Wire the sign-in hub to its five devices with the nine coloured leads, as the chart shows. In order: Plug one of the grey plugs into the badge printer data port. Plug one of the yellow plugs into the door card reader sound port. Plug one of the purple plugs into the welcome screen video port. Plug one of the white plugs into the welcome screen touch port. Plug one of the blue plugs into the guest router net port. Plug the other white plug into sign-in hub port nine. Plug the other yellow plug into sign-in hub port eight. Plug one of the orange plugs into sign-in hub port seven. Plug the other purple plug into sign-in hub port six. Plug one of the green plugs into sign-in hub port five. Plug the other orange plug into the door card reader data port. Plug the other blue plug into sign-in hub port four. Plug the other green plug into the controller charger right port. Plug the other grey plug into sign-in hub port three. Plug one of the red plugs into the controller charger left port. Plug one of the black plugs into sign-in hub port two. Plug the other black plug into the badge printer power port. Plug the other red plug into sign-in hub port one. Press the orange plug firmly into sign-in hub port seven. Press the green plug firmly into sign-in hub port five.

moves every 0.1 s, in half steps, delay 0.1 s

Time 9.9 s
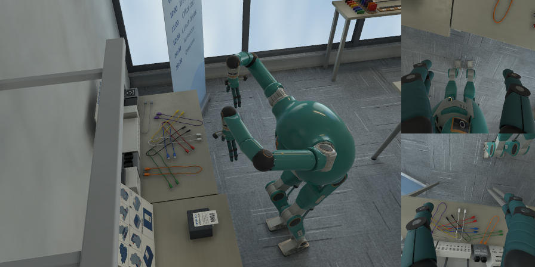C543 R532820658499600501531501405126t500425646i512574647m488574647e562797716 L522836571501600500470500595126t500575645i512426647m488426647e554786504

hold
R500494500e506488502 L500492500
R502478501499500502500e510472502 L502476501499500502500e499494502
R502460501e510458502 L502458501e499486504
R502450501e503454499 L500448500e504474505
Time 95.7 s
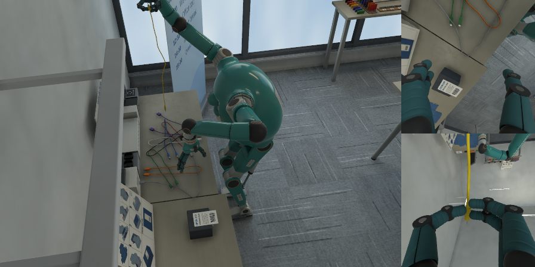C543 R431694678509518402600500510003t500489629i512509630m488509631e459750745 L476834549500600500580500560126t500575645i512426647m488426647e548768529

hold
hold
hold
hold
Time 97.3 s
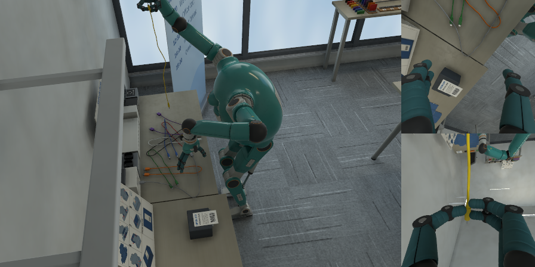C543 R431694678509518402600500510003t500489629i512509630m488509631e459750745 L476834549500600500580500561126t500575645i512426647m488426647e548768529

hold
hold
hold
hold
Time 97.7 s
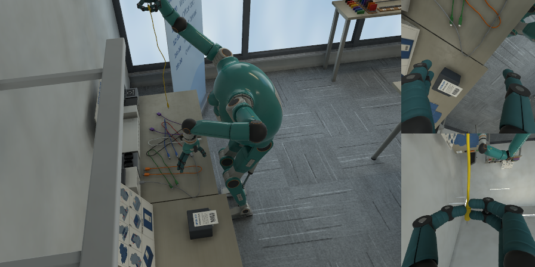C543 R431694678509518402600500510003t500489629i512509630m488509631e459750745 L476834549500600500580500561126t500575645i512426647m488426647e548768529

hold
hold
hold
hold
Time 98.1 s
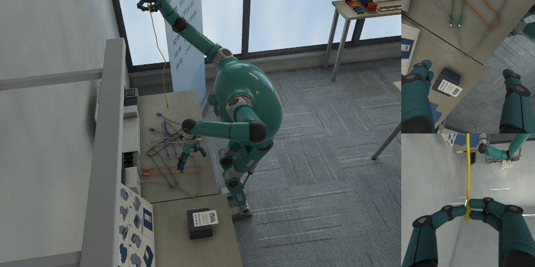C543 R431694678509518402600500510003t500489629i512509630m488509631e459750745 L476834549500600500580500561126t500575645i512426647m488426647e548768529

hold
hold
hold
hold
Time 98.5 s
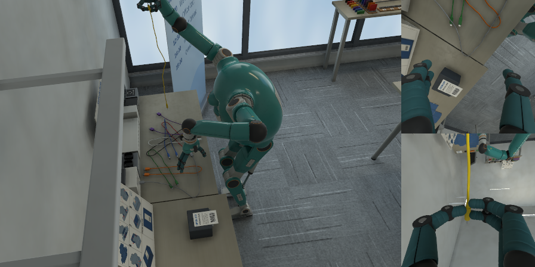C543 R431694678509518402600500510003t500489629i512509630m488509631e459750745 L476834549500600500580500561126t500575645i512426647m488426647e548768529

hold
hold
hold
hold
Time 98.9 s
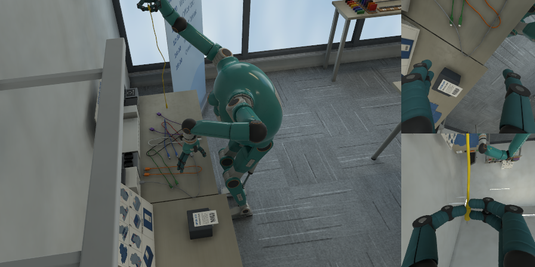C543 R431694678509518402600500510003t500489629i512509630m488509631e459750745 L476834549500600500580500561126t500575645i512426647m488426647e548768529

hold
hold
hold
hold
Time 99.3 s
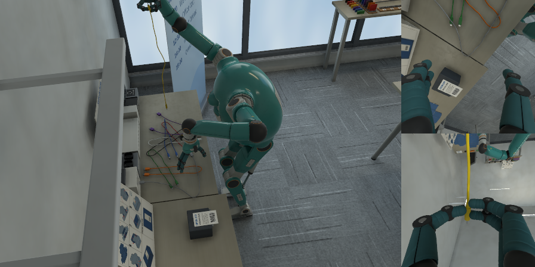C543 R431694678509518402600500510003t500489629i512509630m488509631e459750745 L476834549500600500580500561126t500575645i512426647m488426647e548768529

hold
hold
hold
hold
hold
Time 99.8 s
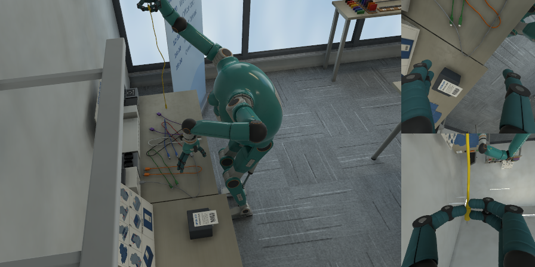C543 R431694678509518402600500510003t500489629i512509630m488509631e459750745 L476834549500600500580500561126t500575645i512426647m488426647e548768529

hold
hold
hold
hold
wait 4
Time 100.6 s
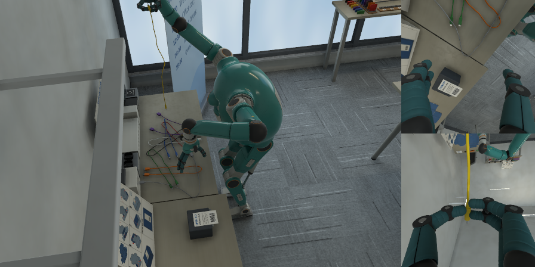C543 R431694678509518402600500510003t500489629i512509630m488509631e459750745 L476834549500600500580500561126t500575645i512426647m488426647e548768529

hold
hold
hold
hold
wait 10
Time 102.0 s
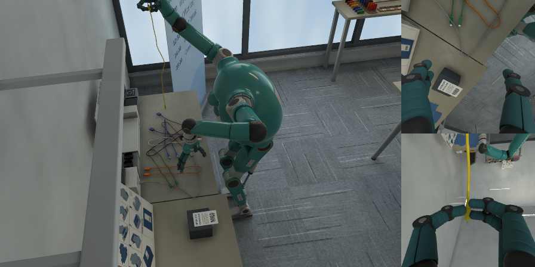C543 R431694678509518402600500510003t500489629i512509630m488509631e459750745 L476834549500600500580500561126t500575645i512426647m488426647e548768529

hold
hold
hold
hold
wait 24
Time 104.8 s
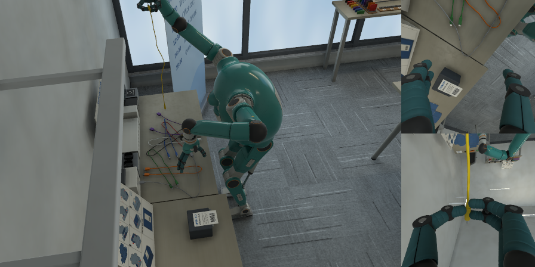C543 R431694678509518402600500510003t500489629i512509630m488509631e459750745 L476834549500600500580500561126t500575645i512426647m488426647e548768529

hold
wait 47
R500500500500498500500
R500500500500496500500t500510494
R502498501500494500500t500509495i500493497m500491496
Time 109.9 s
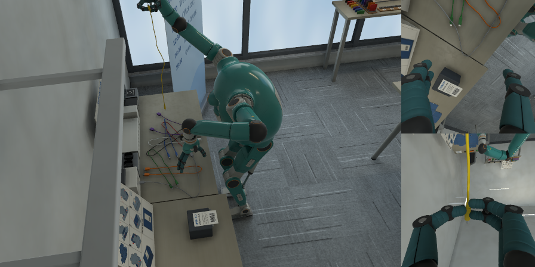C543 R431694678510518402599500510003t500489629i512509630m488509631e459750745 L476834549500600500580500561126t500575645i512426647m488426647e548768529

R504498501500494500500t500508495
R509500501500492500500i500494497m500492496
R512500504500492500500
R517500504500492500500t500508496
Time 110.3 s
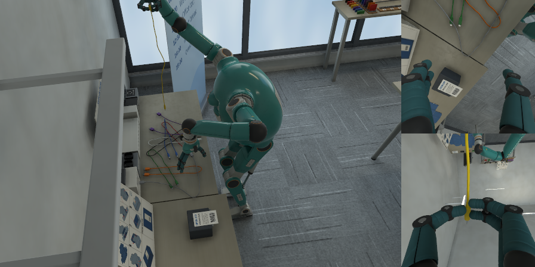C543 R432694678515518403599500516003t500488629i512509630m488509631e459749743 L476834549500600500580500561126t500575645i512426647m488426647e548768529

R521500505500492500500
R527500507500490500500
R531500507500490500500
R535500510500490500500
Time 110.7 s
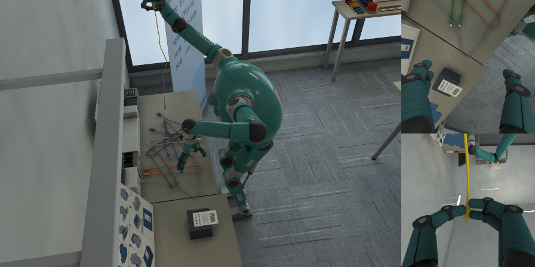C543 R437694680522518404597500522003t500488630i512509630m488509631e458750744 L476834549500600500580500561126t500575645i512426647m488426647e548768529

R539500510500490500500
R544508511500488500500
R546520510501488498500
R545532509501490498500
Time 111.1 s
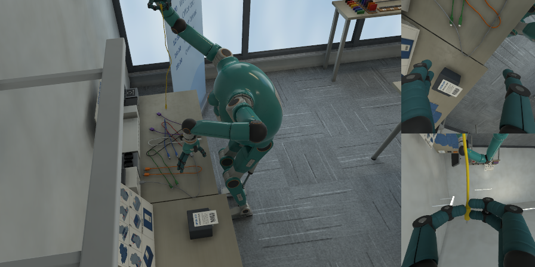C543 R447695682529518406595500530003t500488630i512509630m488509631e457753747 L476834549500600500580500561126t500575645i512426647m488426647e548768529

R546542510500488500500e483554527
R544552511500488500500e478564521
R539556510500490500500e477566518
R538558509500488500500e479566510 Le500500500
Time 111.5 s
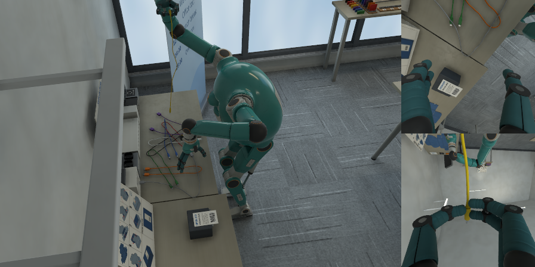C543 R457705684537518409593500537003t500488630i512509630m488509631e454764753 L476834549500600500580500561126t500575645i512426647m488426647e548768529

R534562507500488500500e479568505
R530562506500490500500e480568498
R523564506500490500500e482568497
R517562504500490500500
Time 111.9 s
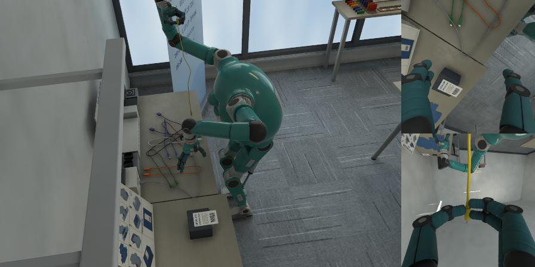C543 R464719686543517411590500544003t500488630i512509630m488509631e450779755 L476834549500600500580500561126t500575645i512426647m488426647e548767529

R515558503502490501500
R512554501502492501500
R507550500501492498500
R503544499500492500500
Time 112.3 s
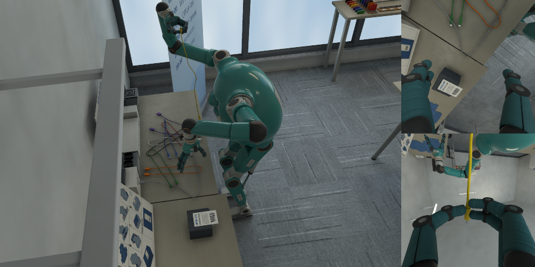C543 R467731686548517414587500549003t500488630i512509630m488509631e448792756 L476833549500600500580500561126t500575645i512426647m488426647e548768529

R501538506
R502524533502508501500
R505516567503524499500e544518574
R506516599500538500500e569520604
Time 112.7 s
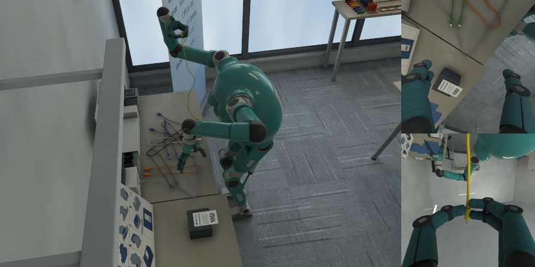C543 R467738691546517413588500547003t500488630i512509630m488509631e449800759 L476834549500600500580500560126t500575645i512426647m488426647e548768529

R508524615502546501500
R507552605503546499500
R507580585502540501500
R502596577502536501500
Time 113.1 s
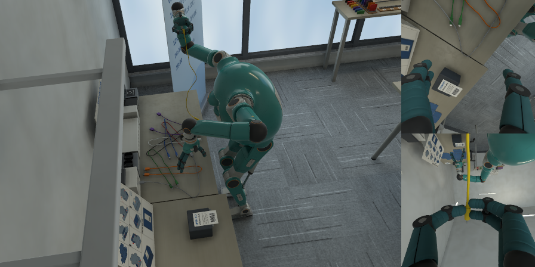C543 R468747714515517403599500515003t500488630i512509630m488509631e467808780 L476833549500600500580500561126t500575645i512426647m488426647e548768529

R501598579503536499500e569598523
R501594579510536500500e575576525
R501592576518536498500e572558523
R497592574525534495500e592540532
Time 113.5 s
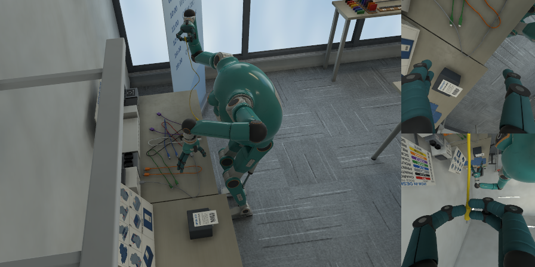C543 R467768731487520403599500487003t500488630i512509630m488509631e482829786 L476834549500600500580500561126t500575645i512426647m488426647e548768529

R495594574529532493500e625526545
R492594575533532491500e641508546
R486594573535536488500e642492540
R476592566536538483500e628478530
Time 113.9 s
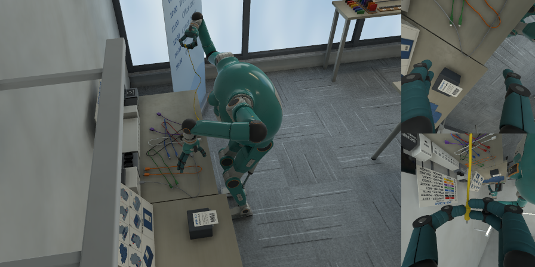C543 R465790748465541416592500461003t500488630i512509630m488509631e507836794 L476834549500600500580500561126t500575645i512426647m488426647e548768529

R463594560536538479500e588478517
R448594547538534477500e542480510
R434594532537532475500
R425596516535532471500
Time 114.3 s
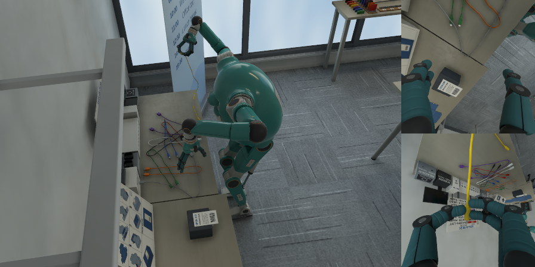C543 R455811760455568442578499438003t500488630i512509630m488509631e527832798 L476833549500600500580500561126t500575645i512426647m488426647e548768529

R423596502533532470500
R421594494531534470500
R420594489529534469500
R431580487523530474500
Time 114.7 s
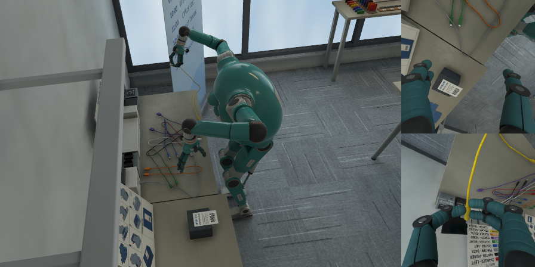C543 R438833762463588470561499421003t500488630i512509630m488509631e522821801 L476834549500600500580500560126t500575645i512426647m488426647e548768529

R445566488516526480500
R451560490514524480500
R454554492510522482500e433446485
R456548494507520486500e433490480
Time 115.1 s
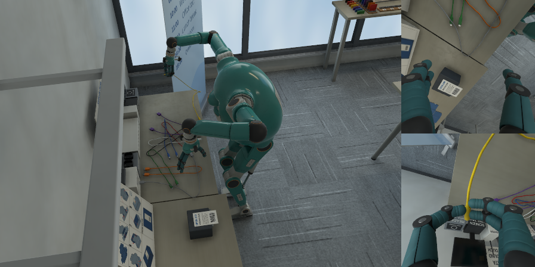C543 R426848760476596488546500411003t500488630i512509630m488509631e508804801 L476833549500600500580501561126t500575645i512426647m488426647e548768529

R457548495507520486500e433528478
R457546495507518486500e436558473
R449566493506520487500e433578463
R431584491503522492500
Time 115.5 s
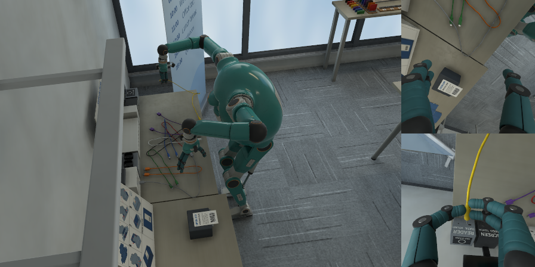C543 R417860759487599495533500406003t500488630i512509630m488509631e493809797 L476834549500600500580500560126t500575645i512426647m488426647e548768529

R421594491501516496500
R419592495
R420578496502502501500
R424562494
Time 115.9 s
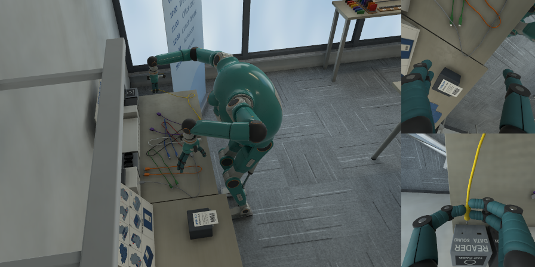C543 R400880757491600497524499403003t500488630i512509630m488509631e478824785 L476834549500600500580500560126t500575645i512426647m488426647e548768529

R447536495
R478514500
hold
hold
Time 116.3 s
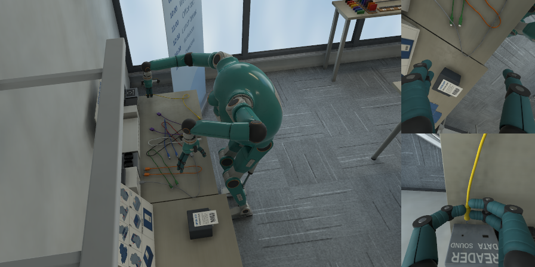C543 R391886756490600498524500403003t500488630i512509630m488509631e470829776 L476834549500600500580500560126t500575645i512426647m488426647e548768529

hold
R485504497499500502500
R473508496
R481506496
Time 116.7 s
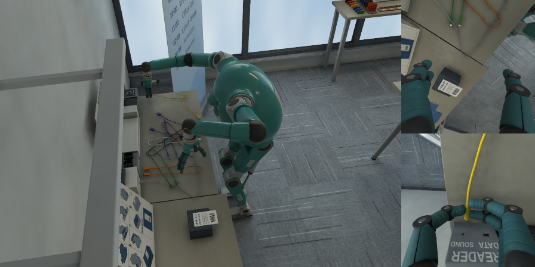C543 R389886756489599497524500403003t500488630i512509630m488509631e469829776 L476834549500600500580500561126t500575645i512426647m488426647e548768529

hold
hold
hold
hold
